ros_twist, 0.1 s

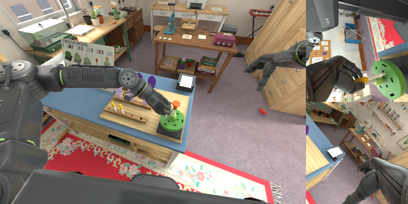R 477 -310 331, 0 0 -100, 100 0 0, 81, tips 13 -10 103, 18 89 104, 3 90 105, -11 90 102, -24 88 86. L 403 -16 198, 40 -56 -73, 83 56 2, 10, tips 13 -25 105, 20 -47 105, 6 -49 106, -8 -35 52, -18 -33 47. Base. Head 7 52. Camera 128 8 588, 61 8 -79, 12 -99 0

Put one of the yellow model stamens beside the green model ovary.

right_twist: {linear: {x: 0.000, y: -0.003, z: -0.001}, angular: {x: 0.00, y: 0.00, z: 0.00}}
right_gripper: {position: 0.081}
right_thumb: {thumb_x: 0.000, thumb_y: 0.000, thumb_z: 0.000}
right_index: {index_x: 0.000, index_y: 0.000, index_z: 0.000}
right_middle: {middle_x: 0.000, middle_y: 0.000, middle_z: 0.000}
right_ring: {ring_x: 0.000, ring_y: 0.000, ring_z: 0.000}
right_little: {little_x: 0.000, little_y: 0.000, little_z: 0.000}
left_twist: {linear: {x: -0.001, y: -0.018, z: -0.009}, angular: {x: 0.00, y: 0.00, z: 0.00}}
left_gripper: {position: 0.000}
left_thumb: {thumb_x: 0.000, thumb_y: 0.000, thumb_z: 0.000}
left_index: {index_x: 0.000, index_y: 0.000, index_z: 0.000}
left_middle: {middle_x: 0.000, middle_y: 0.000, middle_z: 0.000}
left_ring: {ring_x: 0.000, ring_y: 0.000, ring_z: 0.000}
left_little: {little_x: 0.000, little_y: 0.000, little_z: 0.000}
cmd_vel: {linear: {x: 0.000, y: 0.000}, angular: {z: 0.00}}
head: {pan: 0.00, tilt: 0.00}
